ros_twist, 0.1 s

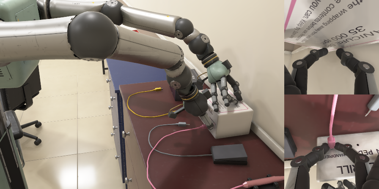R 723 -156 1046, 50 14 -86, -18 98 6, 8, tips 0 -13 144, 23 103 128, 0 12 146, -23 102 130. L 830 -112 1117, 49 -50 -71, 69 72 -2, 16, tips 0 18 145, 23 -102 129, 0 -15 146, -23 -102 129. Camera 450 -928 1575, 5 89 -46, 100 -7 -2

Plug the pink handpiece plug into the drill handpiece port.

right_twist: {linear: {x: -0.029, y: -0.004, z: -0.001}, angular: {x: 0.00, y: 0.00, z: 0.00}}
right_gripper: {position: 0.000}
right_thumb: {thumb_x: 0.000, thumb_y: -0.070, thumb_z: 0.030}
right_index: {index_x: 0.000, index_y: 0.000, index_z: 0.000}
right_middle: {middle_x: 0.000, middle_y: 0.120, middle_z: 0.060}
right_ring: {ring_x: 0.000, ring_y: -0.028, ring_z: 0.029}
left_twist: {linear: {x: 0.004, y: -0.007, z: -0.010}, angular: {x: 0.00, y: 0.00, z: 0.00}}
left_gripper: {position: 0.012}
left_thumb: {thumb_x: 0.000, thumb_y: 0.000, thumb_z: 0.000}
left_index: {index_x: 0.000, index_y: 0.000, index_z: 0.000}
left_middle: {middle_x: 0.000, middle_y: 0.000, middle_z: 0.000}
left_ring: {ring_x: 0.000, ring_y: 0.000, ring_z: 0.000}
